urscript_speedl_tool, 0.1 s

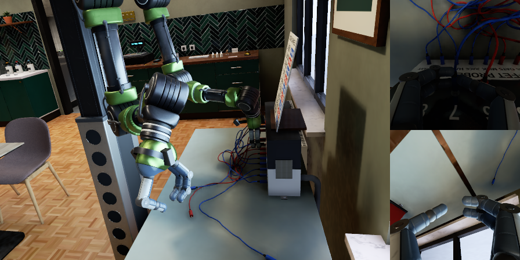R -93 360 503, 13 99 -8, 64 -2 77, 25, tips 0 -22 129, 12 20 131, -12 20 130. L 205 528 1095, 8 99 -6, 32 4 95, 4, tips 0 11 126, 12 -9 130, -12 -10 131. Base. Camera 679, -4 36 93, 99 11 0

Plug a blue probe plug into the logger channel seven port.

speedl(in_tool([0.000, 0.000, 0.000, 0.00, 0.00, 0.00]), a=5) # right
rq_move(204) # right
set_thumb([0.000, 0.000, 0.000]) # right
set_index([0.000, 0.000, 0.000]) # right
set_middle([0.000, 0.000, 0.000]) # right
speedl(in_tool([0.000, 0.000, 0.000, 0.00, 0.00, 0.00]), a=5) # left
rq_move(255) # left
set_thumb([0.000, 0.000, 0.000]) # left
set_index([0.000, 0.000, 0.000]) # left
set_middle([0.000, 0.000, 0.000]) # left
set_base([0.000, 0.000, 0.00])
